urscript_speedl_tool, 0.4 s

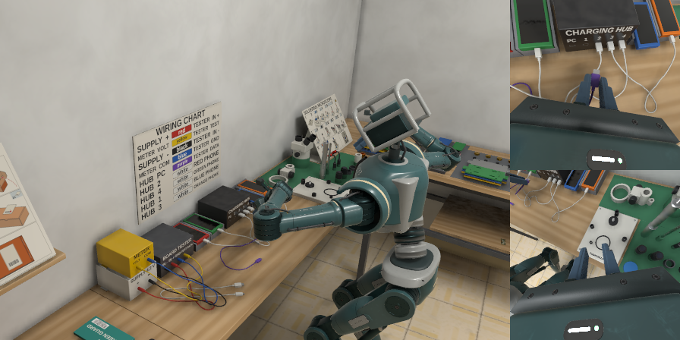R 491 828 2045, -67 74 -5, -7 1 100, 26. L 54 987 1706, -39 75 53, 81 0 59, 16. Base. Camera 1087, 2 43 90, 100 -4 0

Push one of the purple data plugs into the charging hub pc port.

speedl(in_tool([0.000, 0.000, 0.000, 0.00, 0.00, 0.00]), a=5) # right
rq_move(195) # right
speedl(in_tool([0.019, -0.090, 0.142, 0.54, 0.01, -0.60]), a=5) # left
rq_move(255) # left
set_base([0.000, 0.000, 0.000])
